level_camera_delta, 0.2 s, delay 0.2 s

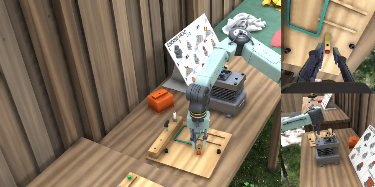R 128 1025 1123, 1 100 0, 98 -1 -21, 27. Base. Camera 1088, -6 56 83, 99 11 0

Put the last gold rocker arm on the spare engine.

R498502499499501501500
